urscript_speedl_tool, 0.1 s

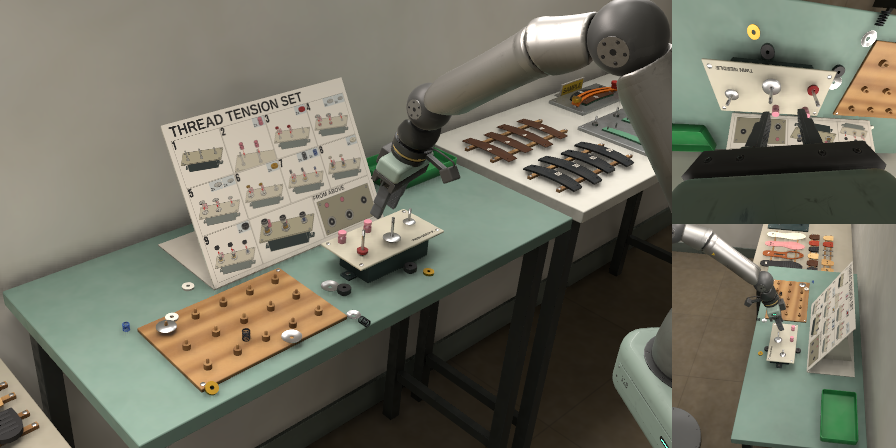R 119 704 1281, -25 95 19, -61 0 -79, 38. Base. Camera 1685, 2 50 86, 100 -4 0

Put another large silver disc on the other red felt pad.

speedl(in_tool([-0.070, 0.201, 0.024, 0.03, -0.16, 0.04]), a=5)
rq_move(166)
set_base([0.000, 0.000, 0.00])
